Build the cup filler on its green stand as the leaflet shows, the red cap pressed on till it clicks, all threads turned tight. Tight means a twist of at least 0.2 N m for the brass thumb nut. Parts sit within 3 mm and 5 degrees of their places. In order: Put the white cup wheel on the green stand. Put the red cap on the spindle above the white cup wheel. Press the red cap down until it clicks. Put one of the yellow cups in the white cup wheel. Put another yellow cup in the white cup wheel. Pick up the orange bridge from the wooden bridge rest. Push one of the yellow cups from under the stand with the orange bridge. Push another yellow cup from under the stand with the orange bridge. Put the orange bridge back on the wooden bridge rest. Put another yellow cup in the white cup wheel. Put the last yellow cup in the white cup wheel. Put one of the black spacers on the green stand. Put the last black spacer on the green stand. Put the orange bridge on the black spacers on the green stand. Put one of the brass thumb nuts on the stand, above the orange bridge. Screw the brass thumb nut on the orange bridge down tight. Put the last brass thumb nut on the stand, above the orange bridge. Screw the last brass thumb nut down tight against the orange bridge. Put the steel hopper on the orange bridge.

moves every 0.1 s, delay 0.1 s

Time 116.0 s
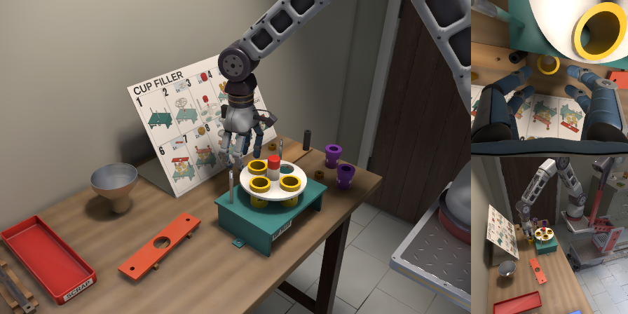C533 R501643461503600498450499413053t519465647i518535646m482534646r482465646e568520438

hold
hold
R499506501500499500500t500502500i500499500m500499500r500501500
R499513502500497500500t500504500i500495500m500495500r500505500
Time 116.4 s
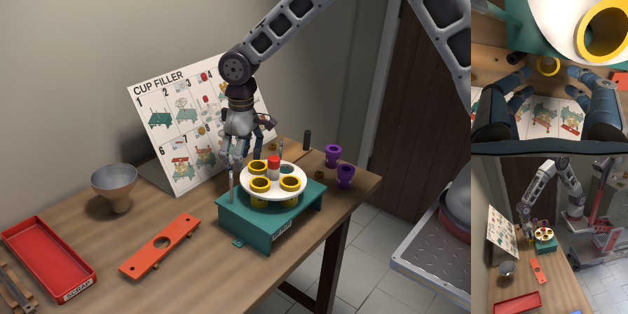C533 R501644461503600498450500413053t519465647i518535646m482534646r482465646e567521438

R499518503t500501500i500499500m500499500r500501500
R500517501
R500514500i500501500
R500510500
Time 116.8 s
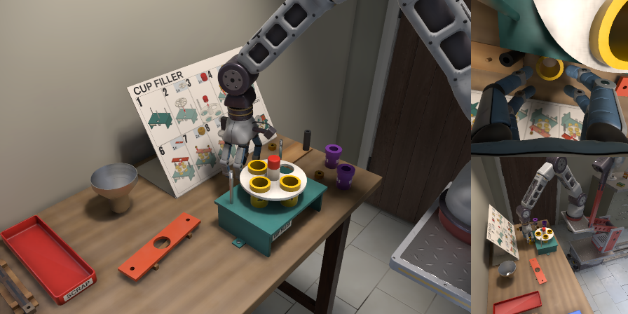C533 R500651462503600498452500412050t519467647i518533646m482533646r482467646e564524440

hold
R500502500
hold
hold
Rt500504500i500497500m500497500r500503500
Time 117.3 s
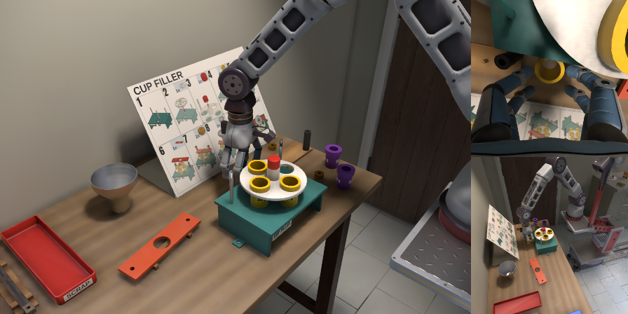C533 R500653462503600498452500412050t519467647i518533646m482533646r482467646e562525440

Rt500505500i500495500m500495500r500504500
Rt500505500r500504500
Rt500505500i500495500m500495500r500504500
Rt499500500i500501500m500496500r500504500
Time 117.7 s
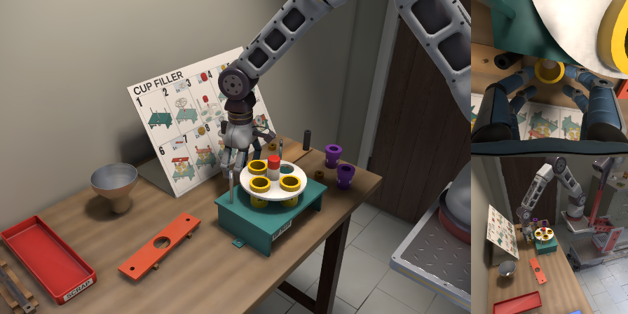C533 R500653462503600498452500412043t519471647i518530647m482529646r482470646e562525440

Rm500496500r500504500
Rt500504499i500495499
Rt500512497i500484496m500488497r500512497
Rt501518495i500475493m500480493r500520493
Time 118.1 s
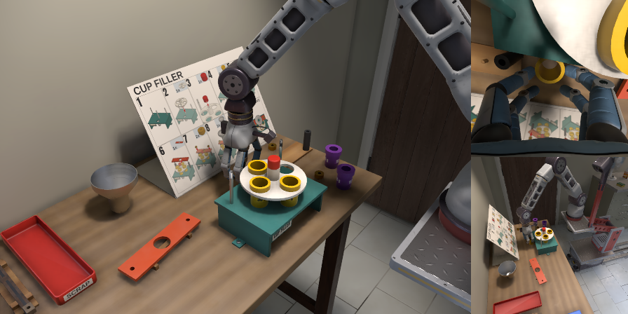C533 R500653462503600498452500412042t518472647i518530647m482524646r482474646e562525440

Rt500519494i500473491m500479492r500521492
R498499502t500520494i500472491r500514495
R495497505t500517495i500477493m500498500r500502500
R494491506500502500500t500513497i500482496m500505503r500495503
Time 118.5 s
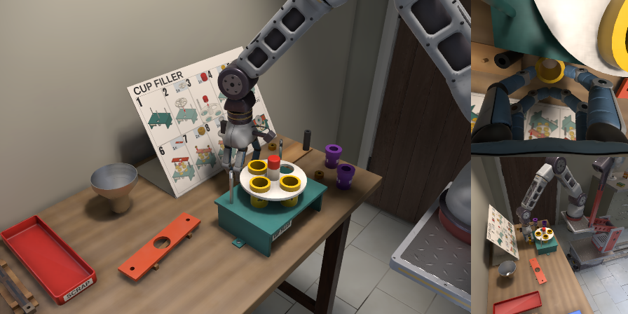C533 R500653462503600498452500412039t518474647i518529646m482506640r482493640e562525440

R496481503500505500500t500510498i500486497m500508504r500491504
R499468501501512500500t500508498i500489498m500510504r500490504
R500456500501519500500t500506499i500491499m500509503r500491503
R501449499500524500500t500505499i500492499m500507502r500493502
